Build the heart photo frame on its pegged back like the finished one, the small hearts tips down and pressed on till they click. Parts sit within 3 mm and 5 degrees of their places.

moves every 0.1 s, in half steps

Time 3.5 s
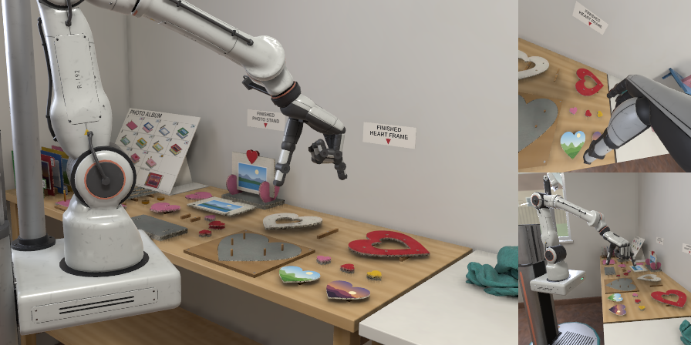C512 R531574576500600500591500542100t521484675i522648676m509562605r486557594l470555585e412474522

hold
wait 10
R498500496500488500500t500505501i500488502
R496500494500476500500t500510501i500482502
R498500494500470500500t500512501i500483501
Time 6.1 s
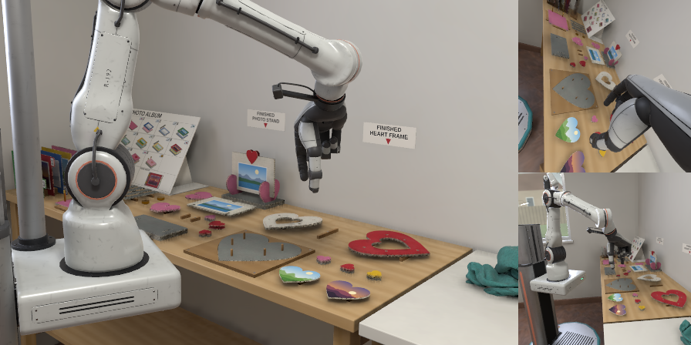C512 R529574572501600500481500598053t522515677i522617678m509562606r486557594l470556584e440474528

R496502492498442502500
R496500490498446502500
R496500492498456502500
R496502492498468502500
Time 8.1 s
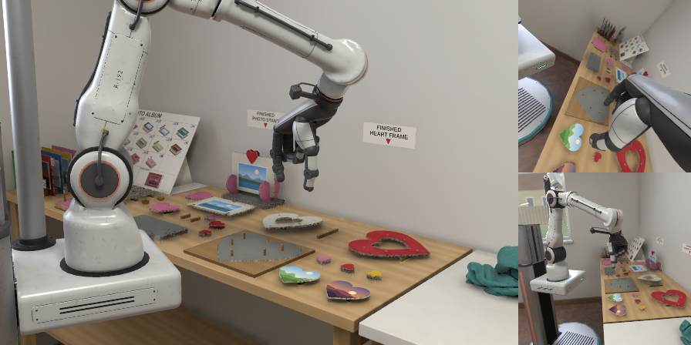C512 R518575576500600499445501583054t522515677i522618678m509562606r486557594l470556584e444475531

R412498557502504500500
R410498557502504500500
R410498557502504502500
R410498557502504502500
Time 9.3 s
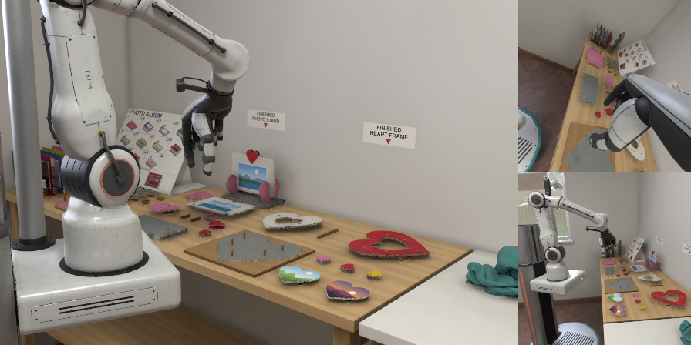C512 R461575614501600499453502588054t522515677i522618678m509562606r486557594l470556584e415474516

R412498557504504502500
R412498557504506502500
R412496559
R412496557504504502500
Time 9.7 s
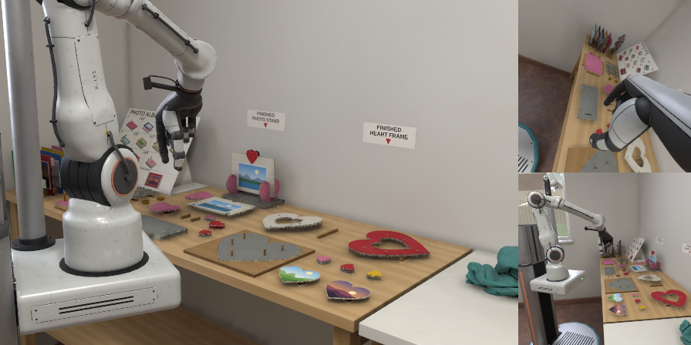C512 R442575627501600499456502590054t522515677i522618678m509562606r486557594l470556584e418474513

R412498557504504502500
R412498557504504502500
R414496559504504504500
R412496559504504504500
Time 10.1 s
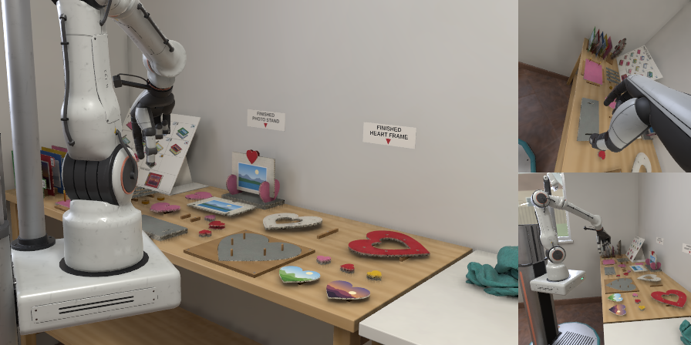C512 R423575640501600499459502591054t522515677i522618678m509562606r486557594l470556584e422473517

R412498559504504502500
R410498559504504502500
R414496557504504502500
R414496557504504502500
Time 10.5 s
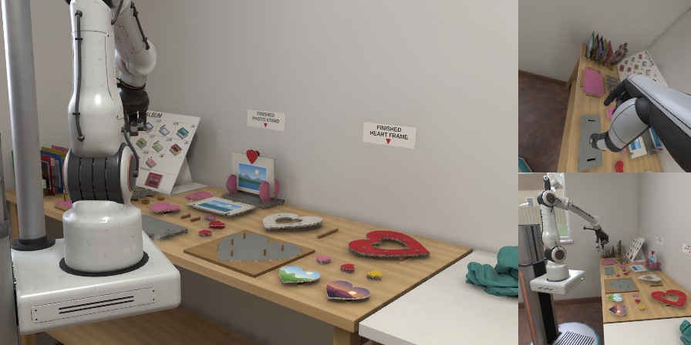C512 R404575653501600499461501592054t522515677i522618678m509562606r486557594l470556584e424473527

R412496559504506502500
R410498559
R412496559502504502500
R414496559502504502500
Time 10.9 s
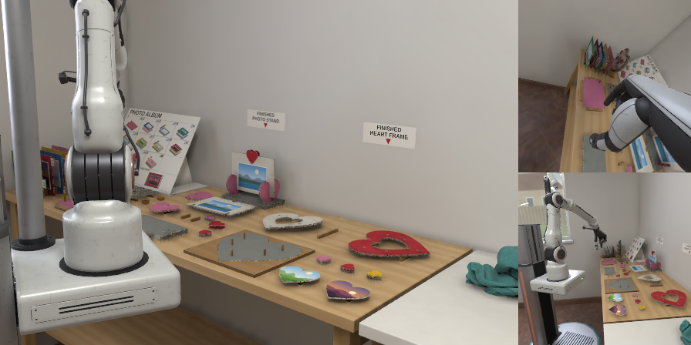C512 R385575666501600499464501593054t522515677i522618678m509562606r486557594l470556584e421474541

R412496559504504502500
R414498557504504502500
R424498551502504502500
R440498542502504502500
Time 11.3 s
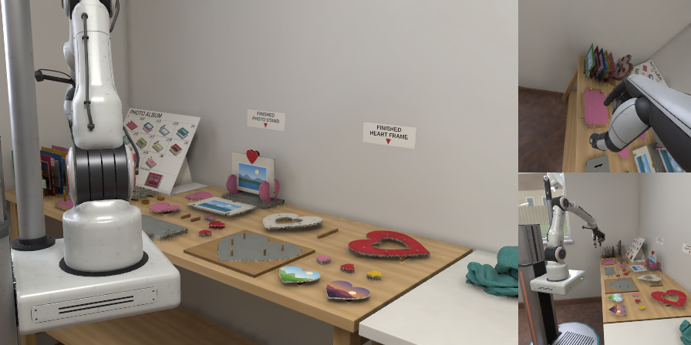C512 R367575678501600499467501594054t522515677i522618678m509562606r486557594l470556584e415478554

R469498523
R490498508
hold
hold
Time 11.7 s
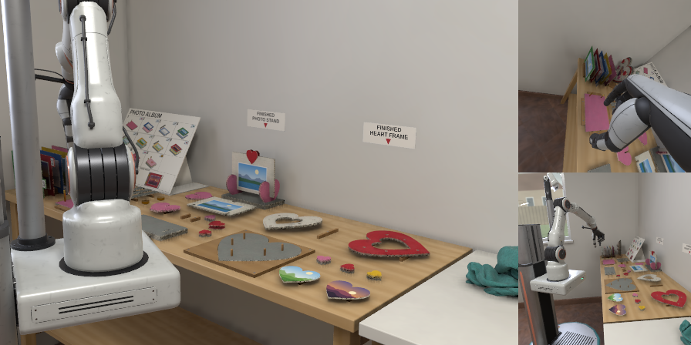C512 R362575681500600500468500595054t522515677i522618678m509562606r486557594l470556584e413479557

hold
hold
R504498500
R506498500
hold
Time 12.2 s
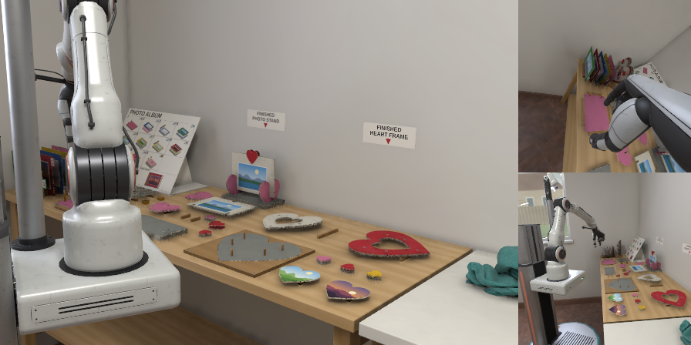C512 R363575681500600501468500595054t522515677i522618678m509562606r486557594l470556584e413479557

hold
hold
R502502498
R502510498e500512502
R502524498e500526502
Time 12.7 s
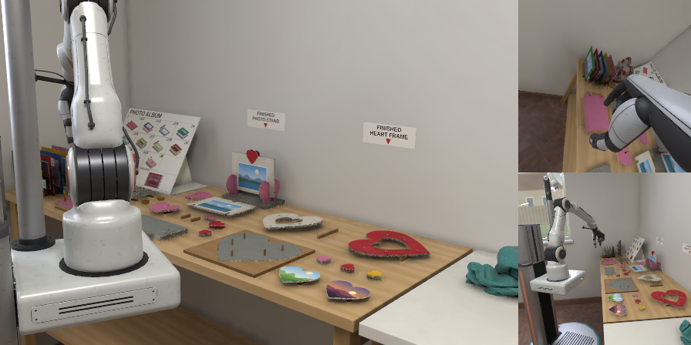C512 R363576681500600501468499595054t522515677i522618678m509562606r486557594l470556584e413480557

R502534498e500538502
R502544498e500542502
R502550498e498544504
R502548498e498544504
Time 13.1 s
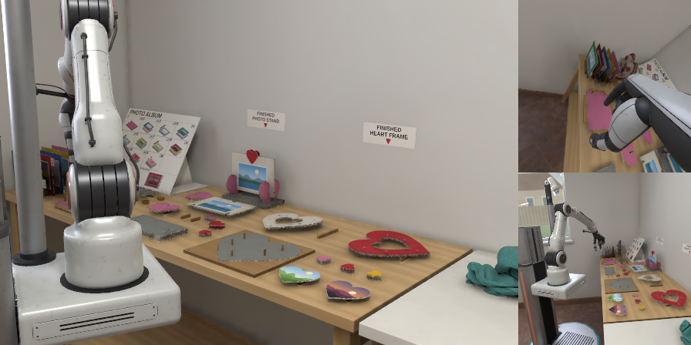C512 R363586681500600500468500595054t522515677i522618678m509562606r486557594l470556584e413488558

R500540498e500542502
R500538498e500542502
R502538500e500542502
R502540500e500542502
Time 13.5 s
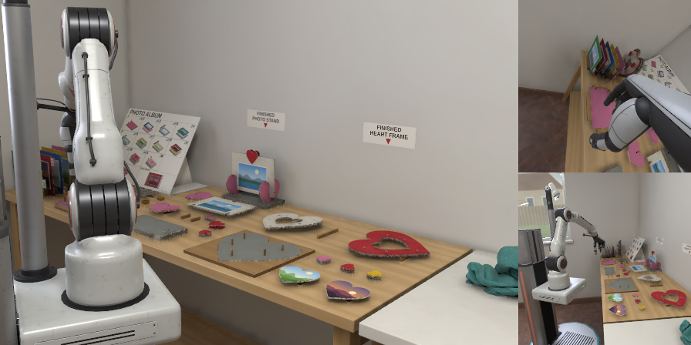C512 R363595681500600501468500595054t522515677i522618678m509562606r486557594l470556584e413498558

R502536498e500542502
R500538498e500542502
R500540498e500542502
R502540498e500542502
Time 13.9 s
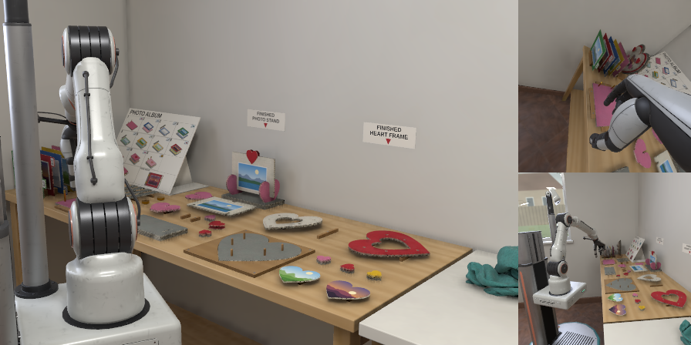C512 R363604681500600501468500595054t522515677i522618678m509562606r486557594l470556584e413507558

R502538498e500542502
R502538498e500542502
R502538498e500542502
R502534500e500542500
